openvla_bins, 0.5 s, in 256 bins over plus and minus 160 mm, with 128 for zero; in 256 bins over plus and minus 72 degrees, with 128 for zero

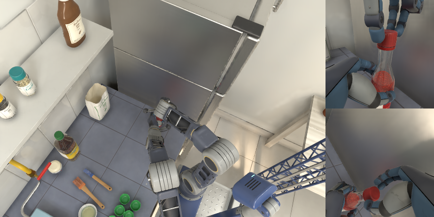R -6 2 1270, -10 47 88, 18 -86 48, 33, tips 13 17 104, 20 63 105, 5 63 105, -8 34 56. L -13 51 1356, 50 -17 85, 67 70 -25, 38, tips 14 -18 104, 20 -69 107, 6 -68 105, -9 -36 47. Camera 2022, 10 -47 -88

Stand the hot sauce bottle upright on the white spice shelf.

128 129 130 128 128 128 98 128 132 128 128 125 128 128 124 128 128 128 127 128 128 128 128 128 128 72 128 128 128 128 128 128 128 128 128 128 128 128
